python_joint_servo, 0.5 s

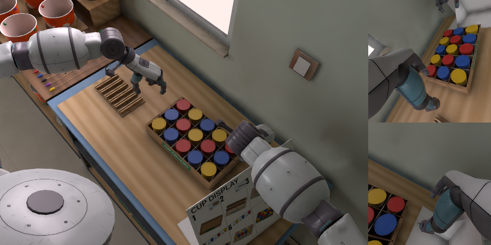R joints 151 58 -116 123 63 -79 91, 702 -264 182, -1 0 -100, 92 -40 -1, 47, tips 21 11 153, 22 104 154, 9 54 93. L joints 136 56 -102 102 109 -52 -21, 752 186 180, 0 0 -100, -47 88 0, 48, tips 22 -11 153, 22 -105 155, 9 -55 93. Torso joints 334. Camera 112 -285 1169, 49 24 -84, 48 -88 2
right.servo_j([2.630, 1.016, -2.023, 2.148, 1.104, -1.382, 1.592])
right.gripper.move(0.047)
right.move_thumb(0.021, 0.011, 0.153)
right.move_index(0.022, 0.104, 0.154)
right.move_middle(0.009, 0.054, 0.093)
left.servo_j([2.381, 0.976, -1.774, 1.785, 1.907, -0.912, -0.367])
left.gripper.move(0.048)
left.move_thumb(0.022, -0.011, 0.153)
left.move_index(0.022, -0.105, 0.155)
left.move_middle(0.009, -0.055, 0.093)
torso.move(0.334)

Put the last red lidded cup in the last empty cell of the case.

finish()
